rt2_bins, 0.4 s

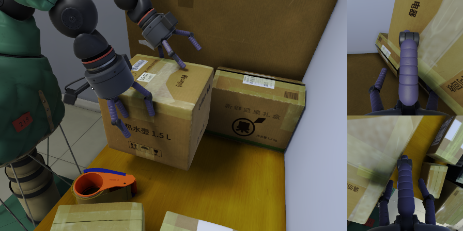R 590 -68 258, 33 15 -93, 85 -48 23, 76. L 635 178 304, 75 -1 -66, -46 -72 -51, 102. Camera 805 -448 597, -25 76 -60, 94 34 4

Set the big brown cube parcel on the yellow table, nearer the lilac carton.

0 110 173 108 129 128 125 66 112 172 108 128 128 126 0
